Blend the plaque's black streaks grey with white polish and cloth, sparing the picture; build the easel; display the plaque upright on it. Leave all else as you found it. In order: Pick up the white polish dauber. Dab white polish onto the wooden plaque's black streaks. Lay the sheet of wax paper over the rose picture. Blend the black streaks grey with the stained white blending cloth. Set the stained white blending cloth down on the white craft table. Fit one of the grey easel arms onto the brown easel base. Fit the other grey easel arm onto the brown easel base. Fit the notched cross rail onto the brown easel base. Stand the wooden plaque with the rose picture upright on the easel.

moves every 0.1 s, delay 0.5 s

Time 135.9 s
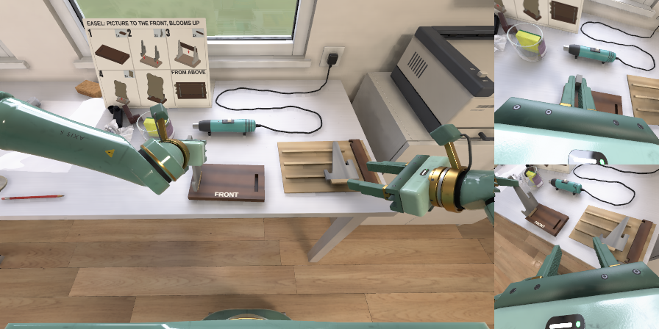C553 R561595315450564558576500565060e641538238 L466605345503561579600500496008e402536298 E500554

L500501499
L500502499
L500504500
L500505500
L500504499
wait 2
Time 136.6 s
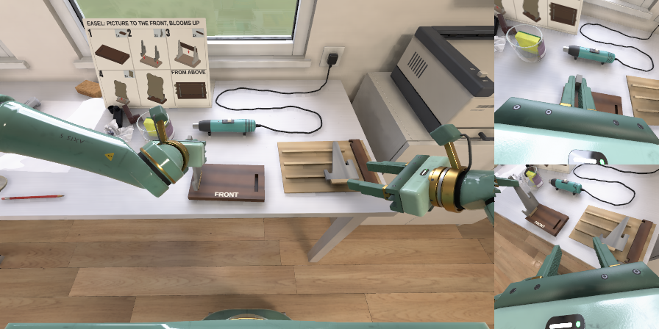C553 R561595315450564558576500565060e641538238 L466605345504560580600499496008e402536298 E500554

hold
L500502500
L500504500
L500505500
L500505499
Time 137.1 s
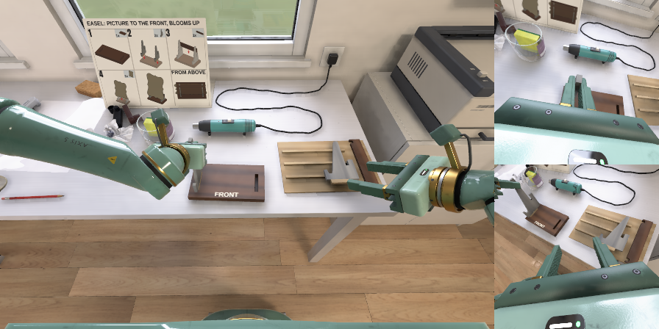C553 R561595315450564558576500565060e641538238 L466607345504560580600500496008e402538298 E500554

hold
hold
hold
R505507513500507500500 L500501500500500500540
R511514525500515500497 L500500500500500500540
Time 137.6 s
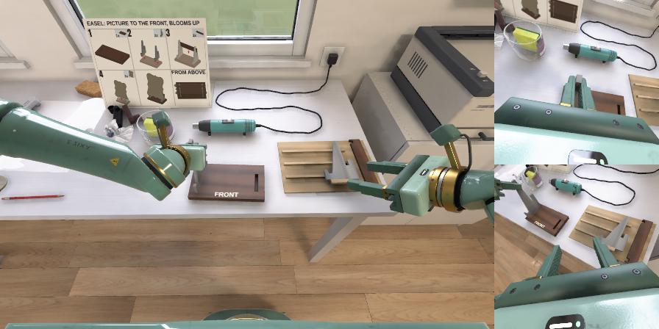C553 R561595315450564558576500565060e641538238 L466608346504560580600500496008e402539298 E500554

R513517531500518500500 L500499500500500500528
R514516531500519500500 L500497498
R515516530500519500500 L500492490
R515517530500519499496 L499486482
R515519531501520499500 L498480476e493490496
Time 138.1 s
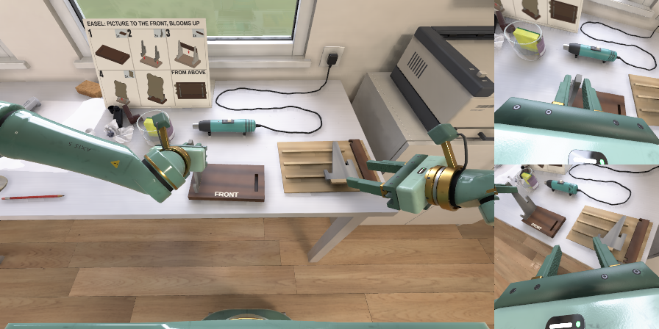C553 R563597318454564561580500560060e641538240 L466608346503559580600500496038e402539298 E500554

R515520532501520500500 L498477475
R514522531500518500500e485511532 L496475475
R511525529500515499500 L491478477499501500500
R507529526500509499500 L480488485499503500500
R503531521500504500500 L468500492499505500500e461499466
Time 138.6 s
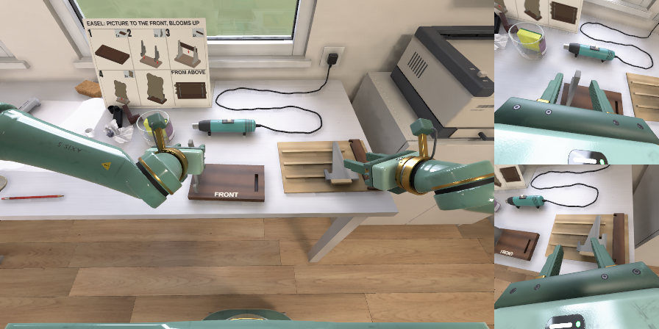C553 R570606335477565573595500530053e638542254 L466604340503560580600500496050e401538297 E500554

R500521512 L461510498498507501500e451512451
L457516502498507501500e450519441
R500500500 L455518503498507500500e459514440
L455518503498508500500e468508442
L456518504498508500500e476505447
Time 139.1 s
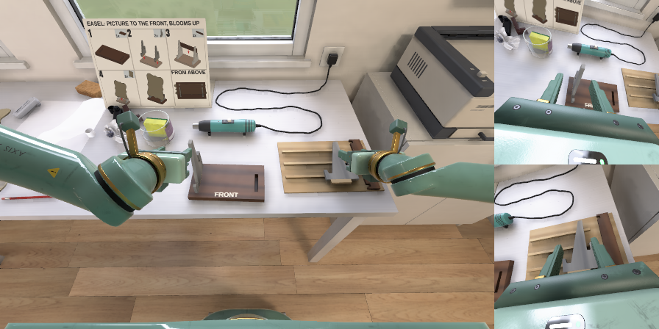C553 R575620350495565576600500506053e630548270 L460595330506560580600500493050e393533292 E500554

L458517504499507500500
L473511502499504500500
L490504500
hold
L501499500500500500500
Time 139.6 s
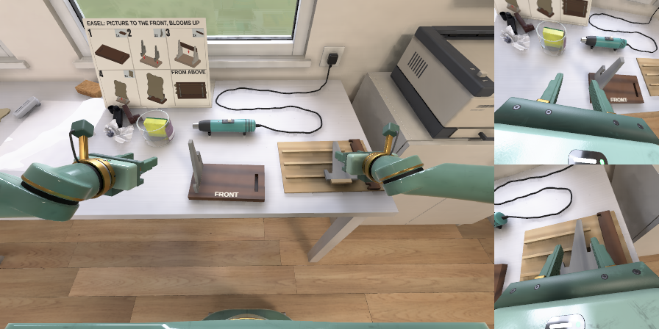C553 R575624352496564576600501505053e628551273 L438604331516563576598500480050e371538263 E500554

R500501501
R500508508
R499517516500501500500
R499521520 L500500500
R499521519
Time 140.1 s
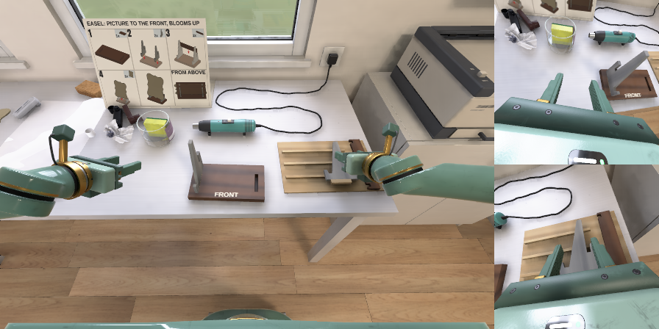C553 R575624352496564576600500505053e628551273 L429608332519564574597500475050e367539252 E500554

R500519517
R500518514
R500516511
R500513508
R500507503
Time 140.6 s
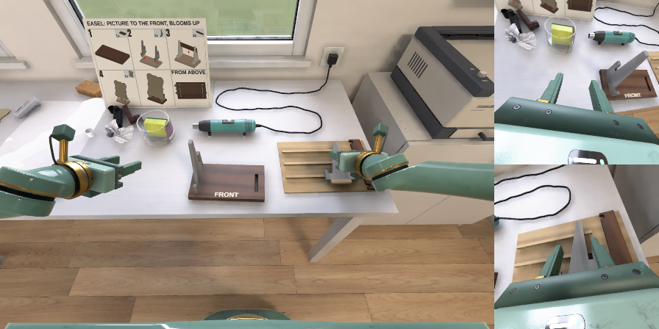C553 R575631359497564576600500504053e624555277 L429608332520564574597500475050e367539252 E500554

hold
hold
R500499500500501500460
R500500500500501500460
R500500500500500500460
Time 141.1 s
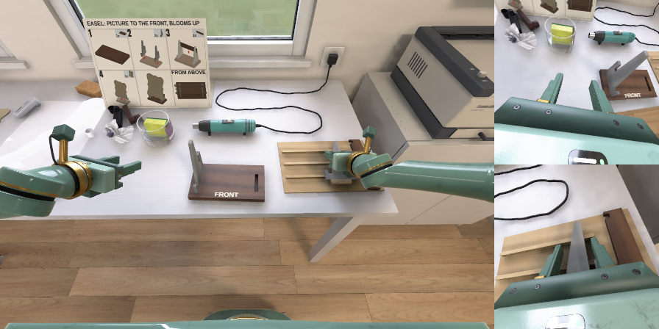C553 R575640365496565576600501504053e618560282 L429608332519564574597500475050e367539252 E500554

R500500500500500500490
R500500499500500499490
R500500499500500499490
hold
R500500500
R500498500
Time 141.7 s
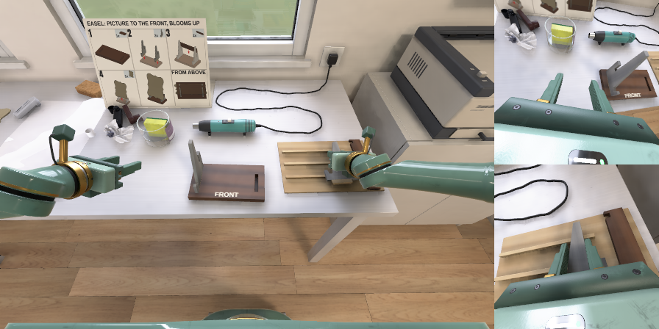C553 R575640365497564576600501503031e617560282 L429608332520564574597500475050e367539252 E500554

R500492500
R500483500
R499473499501500501500
R496468498501499502500e510481497
R485470494504496504500e509486495
R472475489506492507500 L503498500499501499497
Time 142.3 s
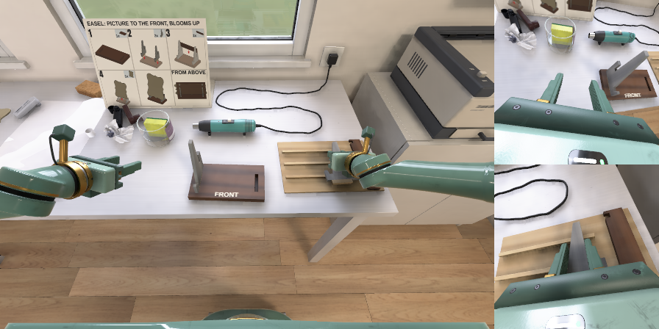C553 R575640365497565576600500503031e617560282 L429608332520564574597500475050e367539252 E500554

R462479485509490510500 L518490500494503496500
R457482483510489511500 L535480501489504491500
R455483482511488512500 L545475501486505489500
R454483481511487513500 L546475501486506488497
R455483480512487513500 L545475501486507488500
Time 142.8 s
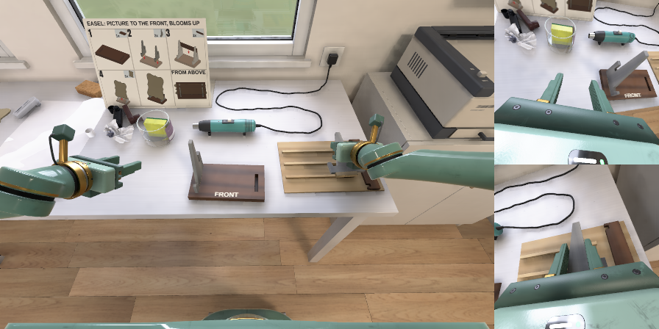C553 R572627364494562578600503506031e621554280 L429608332520564574597500475050e367539252 E500554

R455482480512488512500 L545474501486506488500e516474530
R454482480511488512500e493519497 L545473501486506488500
R455483480511488512500e491519498 L545473501485506488497
R455482479511487512500 L546472500485506488500
R456483478511487512500 L546474500486506488500
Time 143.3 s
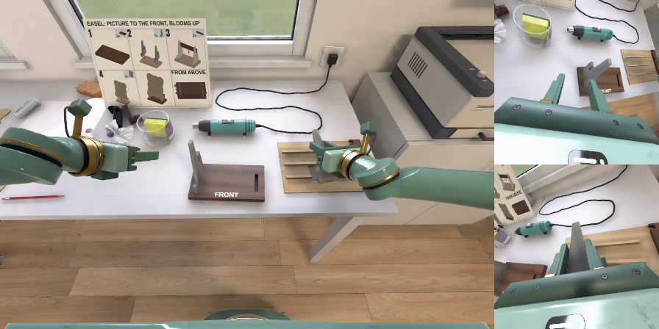C553 R550617355467545583594519527031e623559275 L446599332535572560593480469044e370533262 E500554

R456482479511488513500 L546479501487505489500
R456482478511488513500e482522502 L544488502489505490500
R456482478511488512500e480519506 L541506504493503494500
R460484479510488511500e479516507 L535520506497501497500
R475489486507492507500e486509505 L521517504
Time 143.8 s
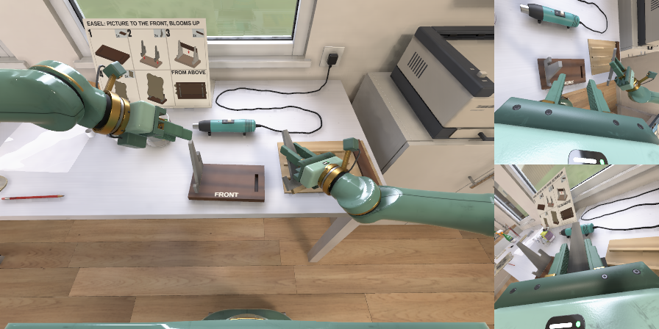C553 R527608345442518580581530551031e619570274 L469585333556575535582453468041e381520277 E500554

R491495494 L506507501500500499500
L499501499
hold
L501502500
L509509503502498499500
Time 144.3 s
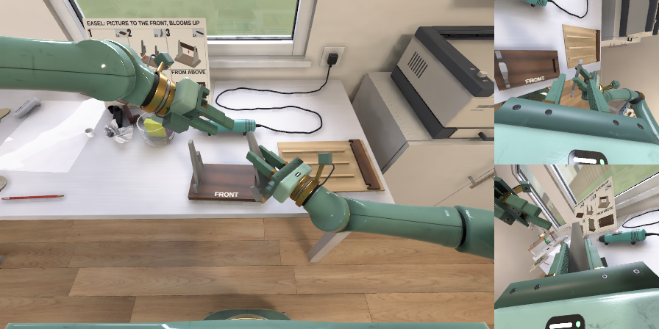C553 R504599334426490566560534573031e610581275 L491583335568571519573438472041e395521291 E500554

L516515506504496497500
L519517505504497497500
L517515504
L514513504501499499500
L511511504
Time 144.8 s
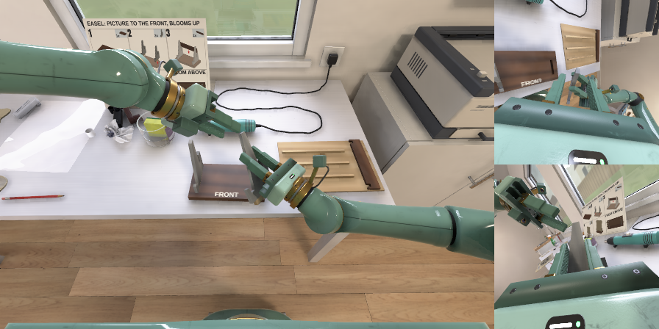C553 R502598332424486564557533575031e608581275 L493585336568570519573437472041e396522293 E500554

L506506503e509502505
Le504499502
L500499500
L500500499500500500460
L500499500500500500460
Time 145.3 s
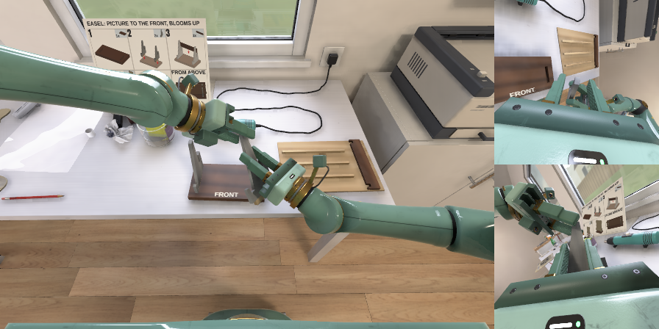C553 R502598332424486564557533575031e608581275 L502593339570567525571436472041e404524298 E500554

L500499500500500500470
hold
hold
hold
hold
